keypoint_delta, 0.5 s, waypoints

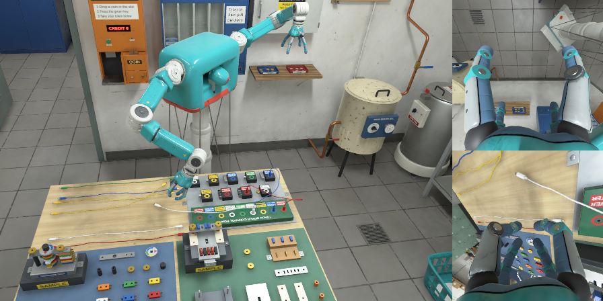R -179 1109 1138, -48 87 -10, 61 25 -76, 30, tips 0 -22 123, 22 0 123, 0 22 123, -22 0 123. L 414 734 1945, 0 100 0, -59 0 -81, 126, tips 0 73 123, 73 0 123, 0 -73 123, -73 0 123. Base. Camera 1267, 3 60 80, 100 -4 0

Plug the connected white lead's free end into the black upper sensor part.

R413545487459463495462485509t500500500i500500500m500500500r499500501 L500500500 B500500500
